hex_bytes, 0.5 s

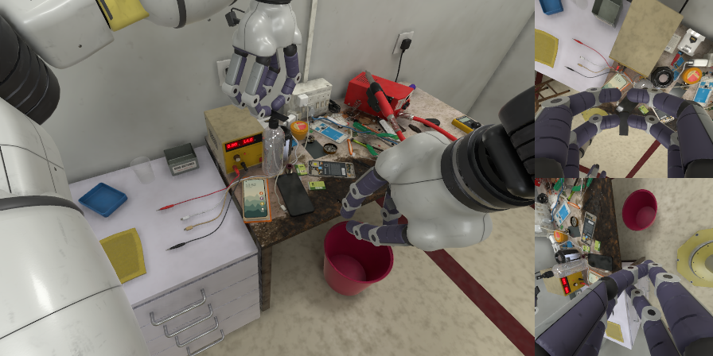R 198 418 296, -12 90 42, 30 44 -85, 0, tips 30 39 224, 29 57 252, -29 15 248, -29 -15 248. L -13 370 586, -9 100 -3, 62 8 78, 9, tips 29 17 210, 29 -17 210, -29 -20 211, -29 20 211. Camera 1400, 0 73 68, 100 -1 0

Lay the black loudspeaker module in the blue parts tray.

7FD8147EE7C48047F8FFF8008117FA8007C07FC800800800800800800BE04669D98648214BCF4380080080080080080080081A7E68007ED7EC
